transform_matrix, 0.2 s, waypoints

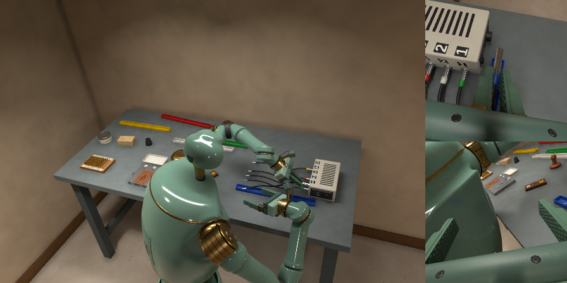R 342 -48 200, -50 85 -13, 85 46 -25, 110. L 589 25 122, 60 -42 -68, -65 -75 -10, 11. Base. Camera -53 -958 1196, 21 79 -58, 94 -32 -10
right matrix: 0.152 0.850 -0.505 0.342 0.238 0.464 0.853 -0.048 0.959 -0.250 -0.131 0.200; gripper: 0.110
left matrix: 0.470 -0.650 0.597 0.589 -0.506 -0.753 -0.421 0.025 0.723 -0.105 -0.683 0.122; gripper: 0.011
base: 0.000 0.000 0.000

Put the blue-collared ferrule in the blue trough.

right matrix: 0.152 0.850 -0.505 0.341 0.237 0.465 0.853 -0.048 0.960 -0.249 -0.131 0.201
left matrix: 0.496 -0.653 0.573 0.595 -0.475 -0.756 -0.450 0.020 0.727 -0.049 -0.685 0.077; gripper: 0.000
